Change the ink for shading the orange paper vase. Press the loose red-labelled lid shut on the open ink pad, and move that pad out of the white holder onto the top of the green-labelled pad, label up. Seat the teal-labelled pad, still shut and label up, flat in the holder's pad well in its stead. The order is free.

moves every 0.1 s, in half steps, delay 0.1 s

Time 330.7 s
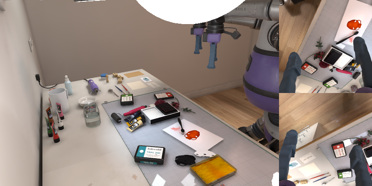C523 R579572554500600500461500408100e624533618 L572566467500600500461500408100e617513401

hold
R507500507 L496504500501500503500
R521500520 L490510501502500508500
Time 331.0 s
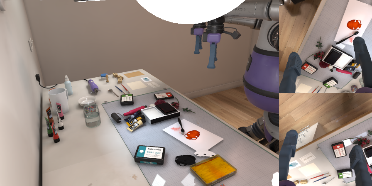C523 R580572554500600500461500408100e624533618 L571566467500600500461500408100e617513401

R539500536e523486550 L480518502507502516500
R557500552e536476567 L470526503510502522500
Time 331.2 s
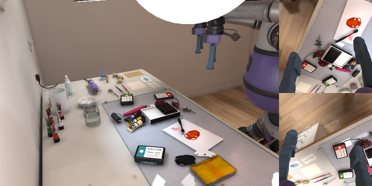C523 R583572556500600500461500408100e625533621 L570568467496600501461500408100e617515401

R565498559 L467530503510502525500
R566500561 L466532502510502525500e503580476
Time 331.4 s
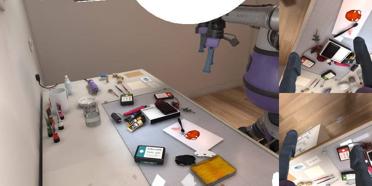C523 R590572563499600500461500408100e629530628 L566571468487599506461500408100e617521398

R564500560 L464532506512502526500e507572481
R565500559 L463532508513502529500e522524488
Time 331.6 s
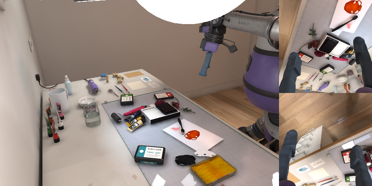C523 R597572569499600500461500408100e634530637 L562575468478597510460500408100e617529396

R563500558 L462532505512502531490
R551500548 L461534502512502531500
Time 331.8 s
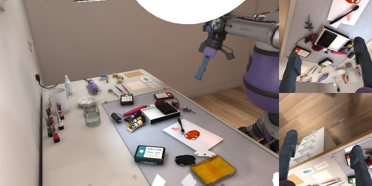C523 R604572575499600500461499408100e640531644 L558578469467593515459500409100e619533394

R534500533 L458538503513502532500
R517500515 L457538502515502533500
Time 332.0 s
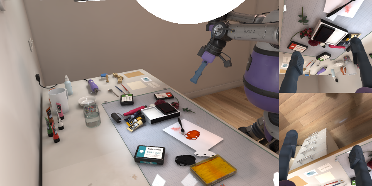C523 R609572580499600500461499408100e645531649 L554582470456588520458500409090e623529394

R507500504 L457538502515502533500
R502500501 L458536503515502533500
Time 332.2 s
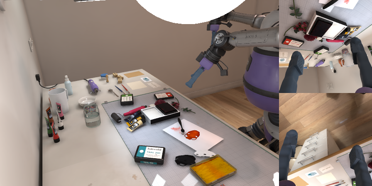C523 R610572581500600500461500408100e647532651 L549586470446580525457500410090e626526393

L458536503515502533500
L463534503514502530500
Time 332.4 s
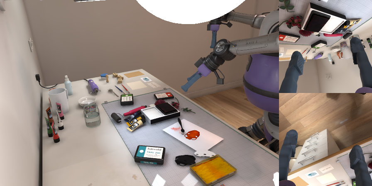C523 R611572582500600500461500408100e647532651 L544590471437572530456500410090e626527393

L467530503514502527500
L474524500511502521500
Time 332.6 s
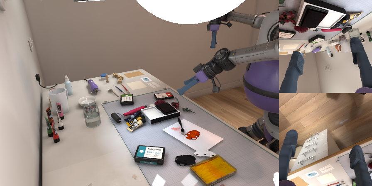C523 R610572582500600500461500408100e647532651 L540594471430563535456500410090e625530393

L483516501506502513500
L491508499502500508500
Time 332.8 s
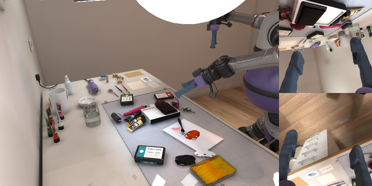C523 R610572582500600500461500408100e647532651 L538597471427556538455501411090e624533392

hold
L500500500
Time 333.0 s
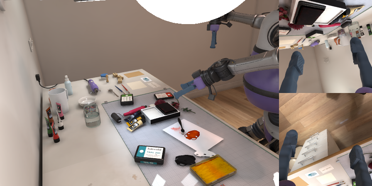C523 R610572582500600500461500408100e647532651 L537597471425554538455500411090e624535392

hold
hold
L498498503
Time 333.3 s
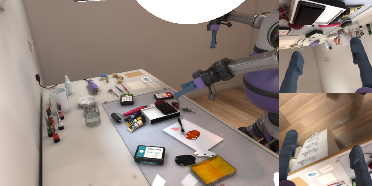C523 R610572582500600500461500408100e647532651 L537597471425554538455500411090e624535392

L497496512503504502500
L494492525505510508500
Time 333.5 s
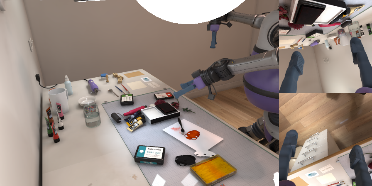C523 R610572582500600500461500408100e647532651 L537597472425554538455500411090e623535392

L492486540507516511500
L491478553508522514500
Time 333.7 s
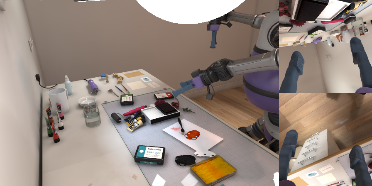C523 R610572582500600500461500408100e647532651 L536596475425551543450500413090e623536393

L494474567510530518500
L498470579511536521500
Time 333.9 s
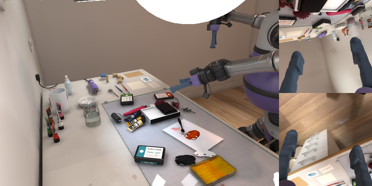C523 R610572582500600500461500408100e647532651 L535593482427545552442500418090e621539393

L506470590510540522500
L515468601508546526500
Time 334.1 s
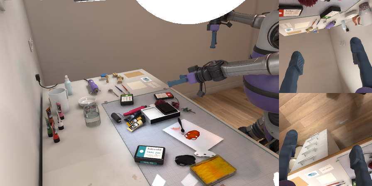C523 R610572581500600500461500408100e647532651 L535590491432537564431498428090e618542394

L529470609507552528500
L541474612503558530500
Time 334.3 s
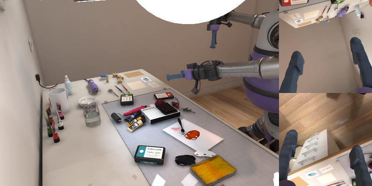C523 R610572582500600500461500408100e647532651 L538587503442528576419492441090e614547396

L553482612497562531500e446536535
L564492610490564531500e441532543
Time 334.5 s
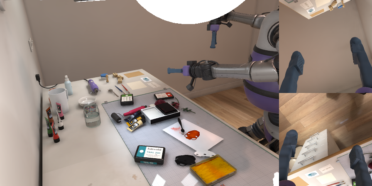C523 R610572581500600500461500408100e647532651 L543584515458522588410482461090e609552399

L573512599483566532500
L573524587475568536500
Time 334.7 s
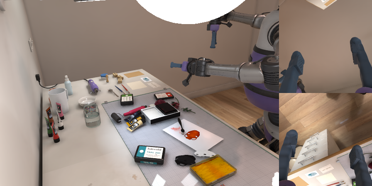C523 R610572582500600500461500408100e647532651 L551584527478522595406470485090e602556404

L570540573467566538500
L559552557460562539500e437504569
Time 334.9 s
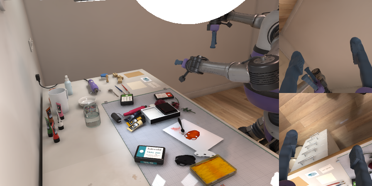C523 R610572581500600500461500408100e647532651 L559587536499531595411456513090e595558410

L541562540453556542500e440496571
L519566523447550545500e442486575
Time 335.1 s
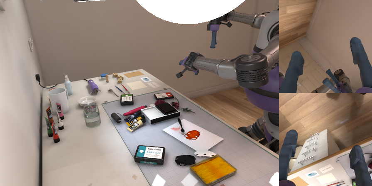C523 R610572582500600500461500408100e647532651 L565594542514546587424448540090e588559418

L494562510442544549500e446480580
L468552499441534550500
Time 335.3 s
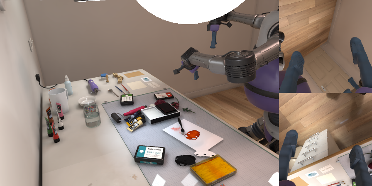C523 R610572582500600500461500408100e647532651 L566601544519566573444447563090e581557426

L448538489441526553500
L429518485442520556500
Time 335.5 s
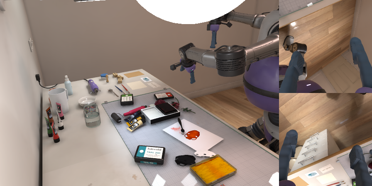C523 R610572582500600500461500408100e647532651 L562606544512583554462453580090e576554435

L418496485444512557500e472456572
L415476485451504557500e479462569
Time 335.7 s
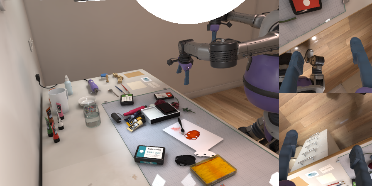C523 R610572582500600500461500408100e647532651 L553607542496594534477466591090e572549443

L417460486458500554500e486458562
L422446490461498551500e489458559
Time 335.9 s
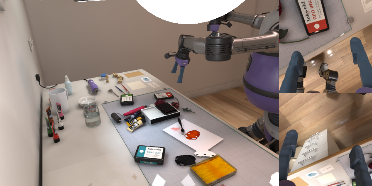C523 R610572582500600500461500408100e647532651 L544604540476595518484478596090e570545450

L431440493468496548500e494462548
L444438496474494543500e497466543
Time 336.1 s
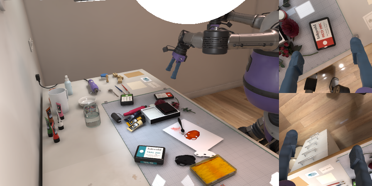C523 R610572582500600500461500408100e647532651 L535598540458591504487489598090e569540457

L456444494481494535500e499476537
L468450499485494528500
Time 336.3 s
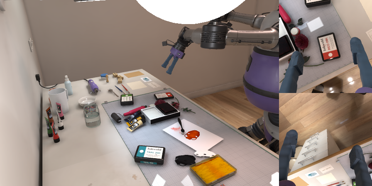C523 R611572581500600500461500408100e647532651 L530591539445583496485496599090e569537461

L478464498489496521500
L488480500494498513500
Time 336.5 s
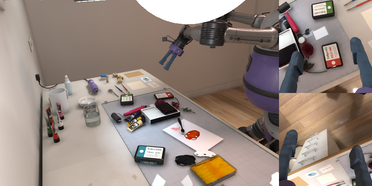C523 R610572582500600500461500408100e647532651 L526586539437577490484499599090e569534464

L496492500
hold
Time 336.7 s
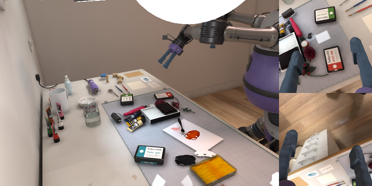C523 R610572582500600500461500408100e647532651 L525584539434574489483500599090e569533466

L500500500
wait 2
R500506500e500502500 L502506501e499508502
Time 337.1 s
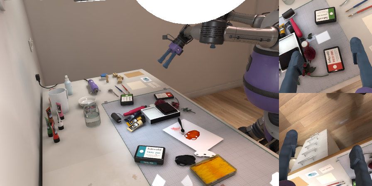C523 R610572582500600500461500408100e647532651 L525584539434574489483500599090e569533466

R500520500e500516500 L500520500e499520502
R500536500e500530500 L500536500e499532502
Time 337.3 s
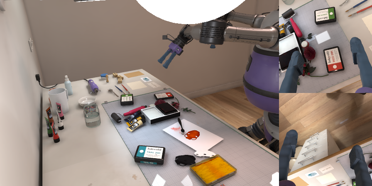C523 R610573582500600500461500408100e647532651 L525585539434574489483500599090e569533466

R500542500e500538500 L500544500e499538502
R500538500e500536500 L500538500e499536502
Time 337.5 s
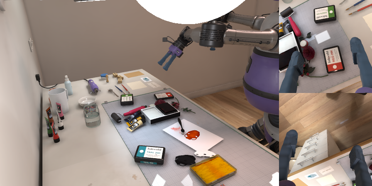C523 R611577581500600500461500408100e647535651 L525588539434574489483500599090e569537466

R500532500e500532500 L500532500e500532500
R500530500e500530500 L500530500e502530501
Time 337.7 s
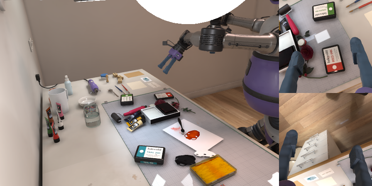C523 R611581581500600500461500408100e647540651 L525593539434574489483500599090e569541466

R499536502e500536500 L500536500e502536501
R499540502e500540500 L500540500e500542500
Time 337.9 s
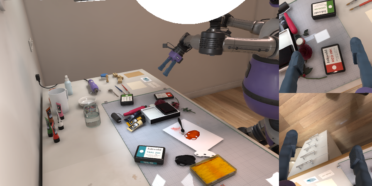C523 R611585581500600500461500408100e647543651 L525596539434574489483500599090e569544466

R500536500e500538500 L500538500e500540500
R500538500e500538500 L500538500e500538500
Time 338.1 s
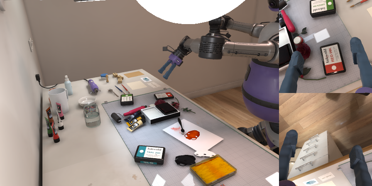C523 R610589582500600500461500408100e647547652 L525601539434574489483500599090e569549466

R500536500e500538500 L500536500e499536502
R500530500e500532500 L500530500e502532501
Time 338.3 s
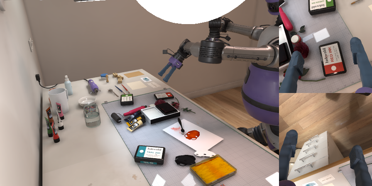C523 R610593582500600500461500408100e647552652 L525605539434574489483500599090e569553466

Re499520497 L500516500e502522501
hold
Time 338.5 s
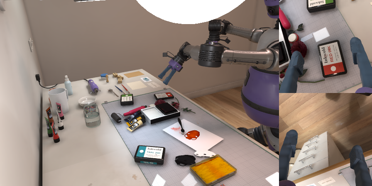C523 R610597582500600500461500408100e647555651 L525609539434574489483500599090e569557466

R500500500
hold
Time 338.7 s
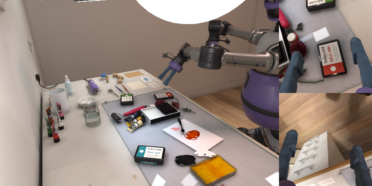C523 R610597582500600500461500408100e647556651 L525609539434574489483500599090e569558466

L500502500
hold
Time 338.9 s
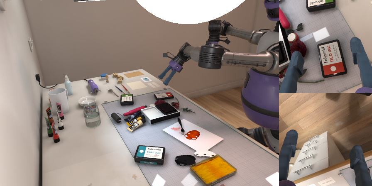C523 R610597582500600500461500408100e647556651 L525609539434574489483500599090e569558466

L500508500
L498522499
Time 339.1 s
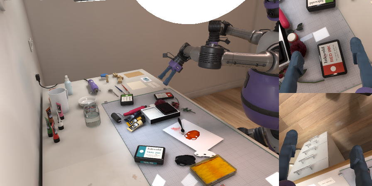C523 R610597582500600500461500408100e647556651 L525609539434574489483500599090e569558466

L497542498
L498558499500498500500
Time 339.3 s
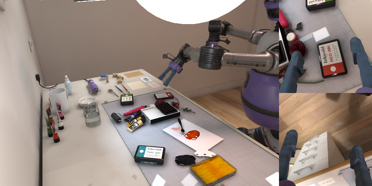C523 R610597582500600500461500408100e647556651 L525611539434574489483500599090e569559466

L498568499
L499570502
